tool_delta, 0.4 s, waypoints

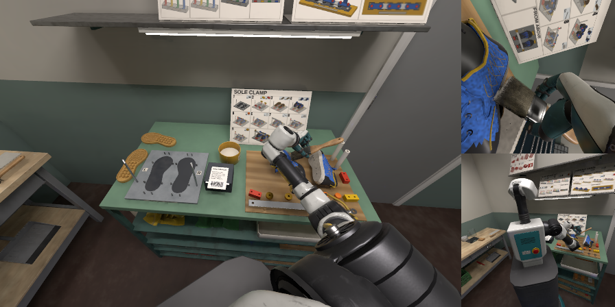R 343 541 550, 72 67 -16, 23 -1 97, 45, tips 15 16 124, 23 76 125, 7 76 126, -10 43 56, -22 42 51. Base. Head -30 45. Camera 670, 0 71 70, 100 0 0

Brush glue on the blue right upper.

R485467504501503500486t502531492i499484497m499484496r500500500l500500500 B500500500 E501500
